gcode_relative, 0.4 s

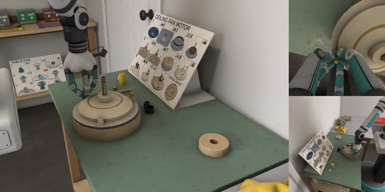R 375 223 87, 0 0 -100, -58 -82 0, 10, tips 0 -14 145, 8 -10 144, 11 6 144, 1 13 144, -14 0 146. Base. Camera 196 -640 511, 38 80 -46, 90 -43 -1

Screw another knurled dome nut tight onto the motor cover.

G91 G1 X1.0 Y0.3 Z0.1 A0.0 B0.2 C-4.9 S8.5
M100 (thumb) 0.5 1.2 -0.6
M100 (index) 2.8 5.3 0.0
M100 (middle) -1.7 1.9 -0.1
M100 (ring) -3.5 -2.2 -1.1
M100 (little) 0.9 -3.2 -1.0
